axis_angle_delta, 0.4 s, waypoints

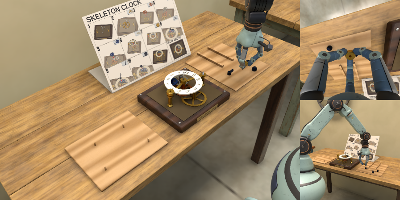R 299 -386 81, 1 0 -100, 86 51 1, 19, tips 0 -17 146, 16 9 146, -15 9 146. Base. Camera 60 620 758, 42 -62 -66, -84 -54 -3

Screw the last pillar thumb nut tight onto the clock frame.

position: 5.8 8.8 3.7; rotation: 0.00 0.01 1.00 28.7; gripper: 0.4; thumb: 0.0 1.1 -0.5; index: -1.5 -0.8 -0.8; middle: 1.6 -0.9 -0.9
base: 0.0 0.0 0.0
